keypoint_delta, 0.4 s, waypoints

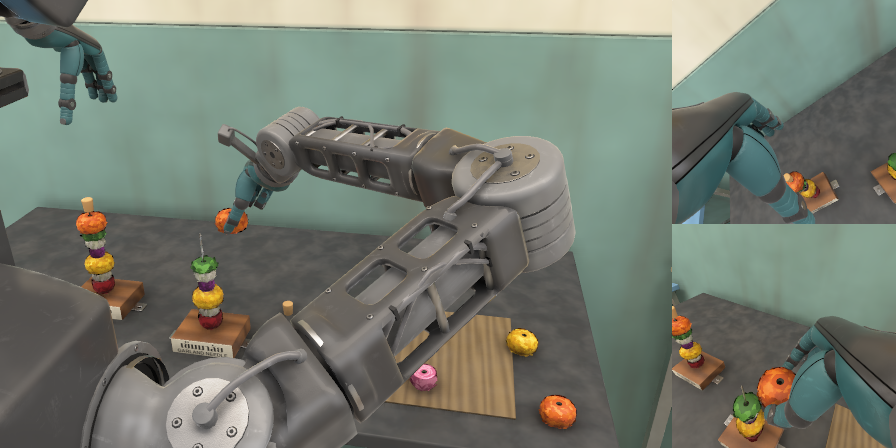R -168 445 928, -49 87 2, 3 -1 100, 28, tips 15 17 124, 15 75 125, 6 44 64, -11 42 58. L -371 267 946, 0 100 0, -21 0 -98, 96, tips 15 12 123, 21 -106 124, 4 -106 125, -13 -107 122. Base. Camera 681, -1 44 90, 100 1 0

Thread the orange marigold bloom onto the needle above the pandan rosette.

R484500500499500517498500486t501508499i501493499m500500501r500500500 L500500500 B499500500
